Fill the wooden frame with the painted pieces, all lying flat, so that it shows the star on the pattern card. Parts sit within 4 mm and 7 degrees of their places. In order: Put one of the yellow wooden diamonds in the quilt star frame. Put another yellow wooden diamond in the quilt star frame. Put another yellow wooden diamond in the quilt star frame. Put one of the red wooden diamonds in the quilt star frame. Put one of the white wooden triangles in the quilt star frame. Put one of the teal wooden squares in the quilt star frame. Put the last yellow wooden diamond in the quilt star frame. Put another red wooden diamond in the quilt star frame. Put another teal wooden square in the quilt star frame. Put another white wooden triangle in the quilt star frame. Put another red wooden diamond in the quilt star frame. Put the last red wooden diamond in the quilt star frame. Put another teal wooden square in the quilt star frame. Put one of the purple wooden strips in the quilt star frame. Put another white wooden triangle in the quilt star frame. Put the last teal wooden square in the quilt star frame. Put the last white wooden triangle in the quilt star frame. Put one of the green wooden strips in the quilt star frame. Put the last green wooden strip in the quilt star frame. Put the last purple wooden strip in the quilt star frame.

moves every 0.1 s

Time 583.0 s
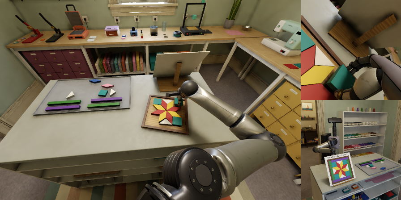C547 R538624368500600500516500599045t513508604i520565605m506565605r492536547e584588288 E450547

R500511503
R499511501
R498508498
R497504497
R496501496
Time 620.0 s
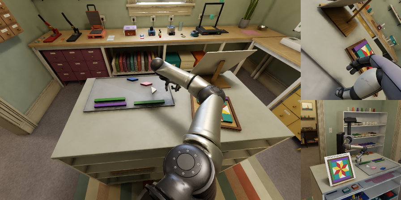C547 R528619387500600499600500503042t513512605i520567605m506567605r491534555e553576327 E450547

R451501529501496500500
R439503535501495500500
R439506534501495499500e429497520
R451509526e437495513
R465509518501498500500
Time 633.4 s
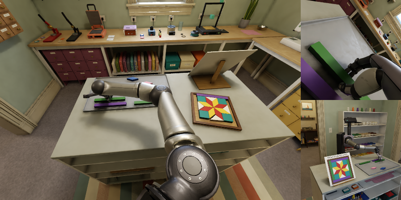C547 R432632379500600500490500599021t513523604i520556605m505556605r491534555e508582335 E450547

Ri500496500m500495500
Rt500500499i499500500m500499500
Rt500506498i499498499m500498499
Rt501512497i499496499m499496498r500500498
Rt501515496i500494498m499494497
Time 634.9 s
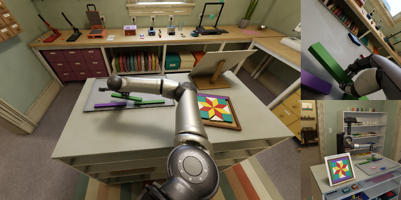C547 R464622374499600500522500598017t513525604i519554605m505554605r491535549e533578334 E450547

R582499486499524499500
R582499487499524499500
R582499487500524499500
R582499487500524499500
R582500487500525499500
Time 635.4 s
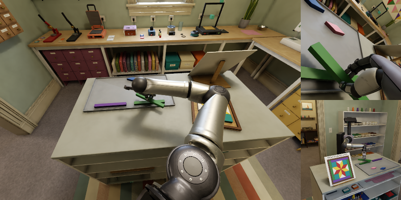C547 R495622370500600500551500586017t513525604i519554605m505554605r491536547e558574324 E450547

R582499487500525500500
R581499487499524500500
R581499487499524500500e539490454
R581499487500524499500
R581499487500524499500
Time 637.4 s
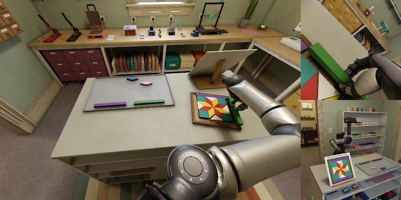C547 R614624354500600500599500483017t512525604i519554605m505554605r491537547e587569282 E450547

hold
hold
R498499501
R497499501
R497499501
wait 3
R498501501500501498500
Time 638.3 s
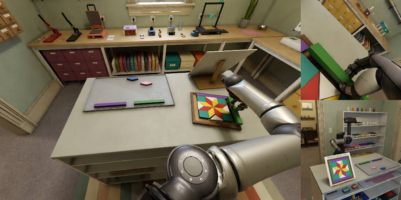C547 R613624354500600499599500483017t512525604i519554605m505554605r491537547e587569282 E450547

R497504501500501497500
R497507501500501497500
R498509500
R498507501
R497504503
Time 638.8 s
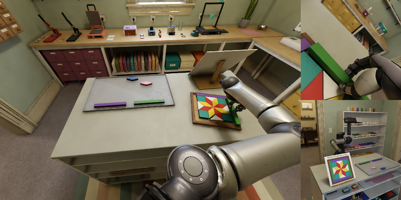C547 R613627354503600499598497482017t512525604i519554605m505554605r491537547e586570283 E450547

R496501504
R495500504
R496500502
R497500501
hold
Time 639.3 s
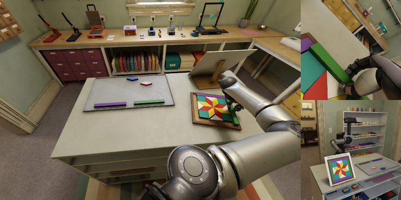C547 R612627356503600500598497482017t512525604i519554605m505554605r491537547e586570285 E450547

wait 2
R499500500
Rt501509498i500495499m500495498
Rt500503500i500498500m500498500
Rt500499500i500501500m500501500
R499496500t500498500i500502500m500502500
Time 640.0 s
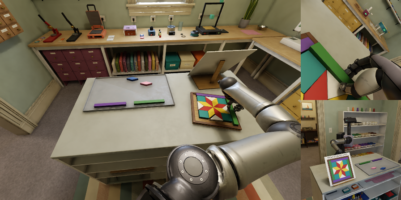C547 R612628356503600500598497482019t512524604i520555605m505555605r491537547e586570285 E450547

R498492501500499500500t500501500i500499500m500499500
R491485501500496501500t500500499i500501500m500501500
R481481502500491503500t501495500i500506500m500506500r500499503
R463479505500484503500t501494500r500497505
R446481508500476502500r500498505e501492493
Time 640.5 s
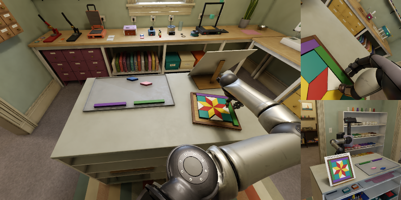C547 R608623356501600500599499489025t512521604i520558605m505558605r491536548e586569283 E450547

R430486511500470501500r500499505e500490496
R422491513500466500500t500498500r500500504e499494502
R418495513500464500500
R417498513500463500500
R416499513500462500500
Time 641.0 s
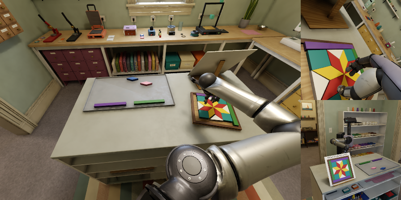C547 R575618362501600500592499540032t512517604i520561605m505561605r491534555e586566284 E450547

R416500513500462501500
R416499513500463501500
R416499514500463501500
R417499513500463500500
R417500513500463500500
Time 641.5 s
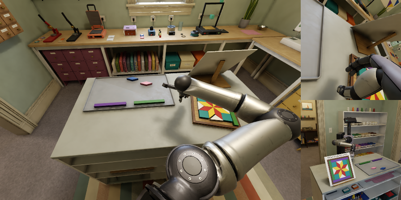C547 R539618367500600500556500583032t512517604i520561605m505561605r491534555e582568296 E450547

R417500513500463500500
R417501513500463500500
R422504512500465501500
R430507511500469501500
R446510508500476501500
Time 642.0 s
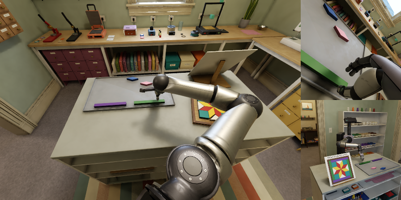C547 R505620372500600500506500600032t512517604i520561605m505561605r491534555e571572313 E450547

R461511505500483500500
R478508503501490500500
hold
hold
R500500499
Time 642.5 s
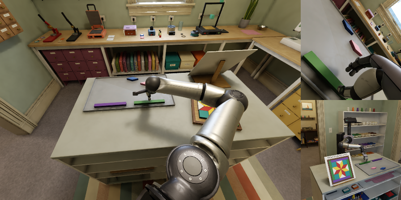C547 R494623374500600500490500600032t512517604i520561605m505561605r491534555e565573318 E450547

hold
hold
hold
R500499499
R501499498
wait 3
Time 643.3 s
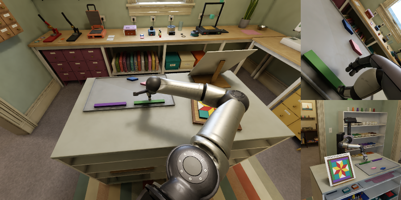C547 R495623374500600500490500600032t512517604i520561605m505561605r491534555e566573318 E450547

hold
R499506500
R499513500
R499519499
R500521499t500503500i500497500m500497500
R500518499t500504500i500498500m500498500
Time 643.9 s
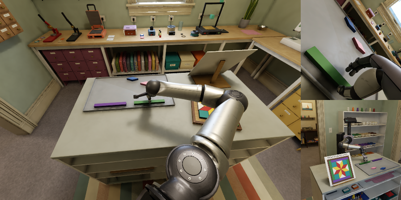C547 R495628374500600500490500600031t512517604i520561605m505561605r491534555e565573318 E450547

R500514499t500503500i500497500m500497500
R499508499t500504500i500495500m500495500
hold
Rt500503500i500495500m500495500
R499499499499500500500t500503500i500495500m500495500
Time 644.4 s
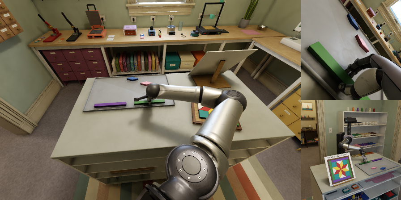C547 R495632374500600500490500600021t513522604i520555605m505555605r491534555e565574319 E450547

Rt500499500i500495500m500495500
Rt500502499i500499499m500499499
Rt501509498i500498499m500498499r500500499
Rt502516496i499496498m500497498r500500497
Rm499495497
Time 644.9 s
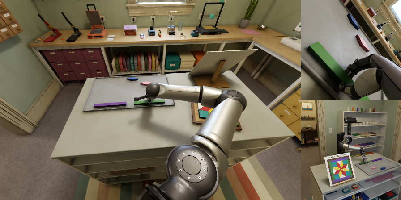C547 R495632374500600499490501600017t513523604i520553605m506553605r491534554e565574319 E450547

R500498500i499493498m499493497
R500488499t501513497i499492498r500500498
R503477499501502500500r500500498
R516472497501513500500r500500498
R533474496500526500500e511494488
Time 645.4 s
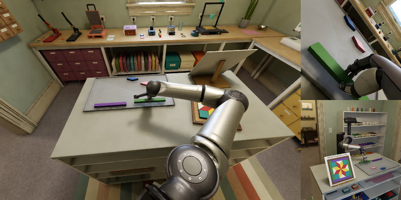C547 R496628374500600500492500600017t513524604i520553605m505553605r491534551e566573317 E450547

R551482495500539500500m500494498r500501498e514492485
R561489494500546500500
R566495494500550500500
R567497493500551500500r500501498
R567499493500552499500
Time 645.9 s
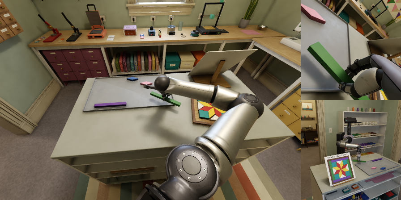C547 R518622372499600500550500587017t513524604i520553605m505553605r491535549e572571311 E450547

R567499493499552499500
R567500493499552499500
R567501493499552499500
R563502493500549499500e504498494
R557503494500544499500e502497497
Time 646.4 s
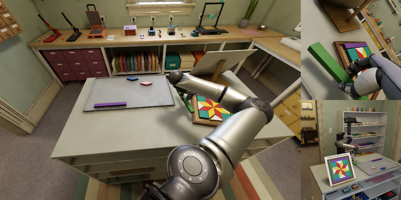C547 R547622370499600500596501528017t513524604i520553605m505553605r491536547e576571307 E450547

R545504495500535499500
R533504496500526499500
R519503497500516499500t500514496
hold
hold
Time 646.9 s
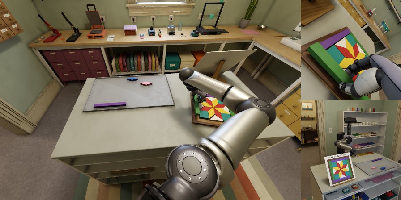C547 R564624368500600500599500484017t513524604i520553605m505553605r491536547e576571306 E450547

R499499500
hold
hold
R499502500
R500505500501501500500
R500509500
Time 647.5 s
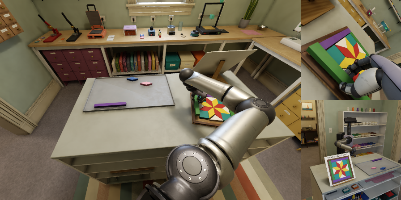C547 R565625368500600500598500482017t512524604i520553605m505553605r491536547e576571306 E450547

R500510500
R501507499
R502504499
R503501499
R503500499
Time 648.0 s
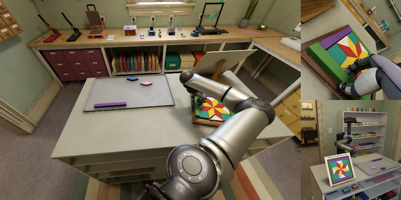C547 R565628368500600500598500482017t512524604i520553605m505553605r491536547e576571306 E450547

R502499499
hold
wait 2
R500499499500501500500
R500499498500502500500t501510497i499495498m500495498
Rt500504499i500498499m500498499
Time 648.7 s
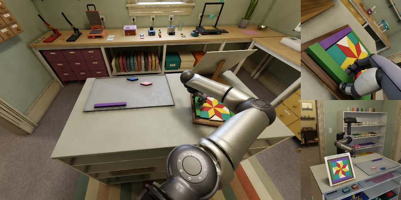C547 R566628368500600500598500481017t512524604i519553605m505553605r491536547e576571306 E450547

Rt500499500i500501500m500501500
Rt500498500i500502500m500502500
Ri500502500m500502500
Ri500502500
R499498500t500497500i500505500m500504500r500499502
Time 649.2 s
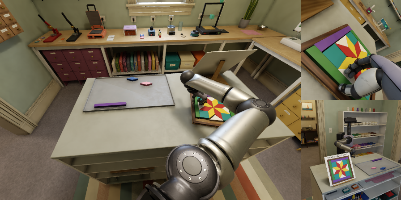C547 R566628368500600500598500480022t512521604i520555605m505556605r491536547e576571306 E450547

R499496500t501497500i500505500m500505500r500499504
R498493500r500498505
R491487499500497500500t501497500i500503500m500503500r500499505
R480481499500492500500m500502500r500499504
R463479500499485500500r500500503
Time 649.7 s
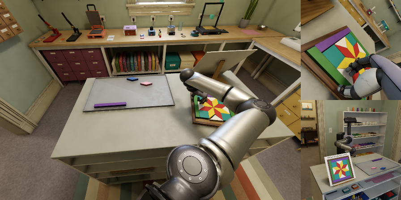C547 R564624368500600500599500484031t513518604i520561605m505561605r492534554e576571305 E450547

R446481500500478500500
R431486500500472500500
R422491500500469500500
R418495500500467500500
R417498500500467500500
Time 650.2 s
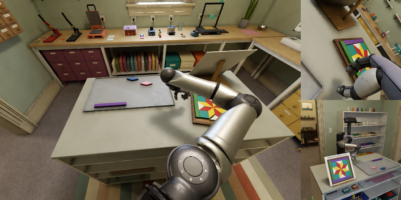C547 R536619368500600500597500523032t513517604i520561605m505562605r491534555e570572313 E450547

R417499500500467500500
R417500500500467500500
R417500500500466500500
R417499500500466501500
R417499500500466501500e455508524
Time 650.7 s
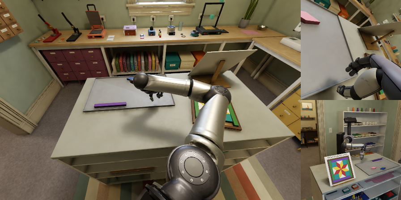C547 R500619368500600500574500567032t513517604i520561605m505562605r491534555e554574326 E450547

R417499499500466501500e453508522
R418499499500466500500e450508519
R418499499500467500500e449505516
R418500500500467501500e451506512
R418501500500467501500
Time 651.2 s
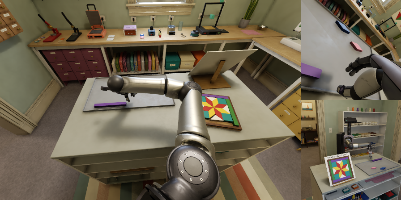C547 R465618368501600499532500595032t513517604i520561605m505562605r491534555e532577335 E450547

R424504500501469501500
R432506500501472501500
R447509499501478501500
R462510499501484501500
R479508500501491501500
